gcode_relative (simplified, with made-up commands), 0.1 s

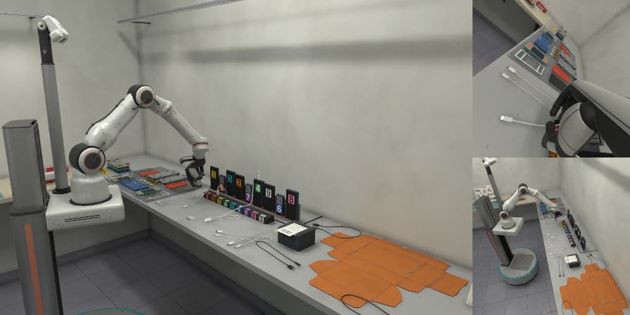R 600 325 870, 16 -4 -99, -16 98 -7, 4, tips 24 48 154, 26 85 156, 9 61 105, -14 57 94, -31 55 84. Base. Camera 106 -1652 1538, 34 91 -24, 94 -35 -1

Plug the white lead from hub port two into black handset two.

G91 G1 X-5.2 Y0.8 Z-1.2 A-3.9 B1.7 C1.5 S3.7
